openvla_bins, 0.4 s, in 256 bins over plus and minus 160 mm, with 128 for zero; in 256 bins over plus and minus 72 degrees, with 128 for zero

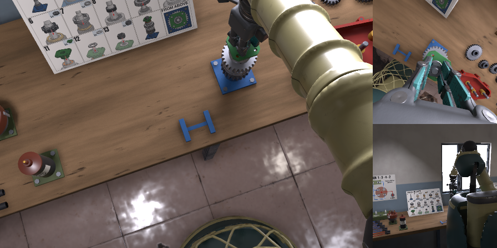R 129 -187 896, 0 20 98, 79 -60 12, 24. Base. Camera 1822, 0 -20 -98

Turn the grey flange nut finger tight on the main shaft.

128 126 128 128 127 128 90 128 128 128
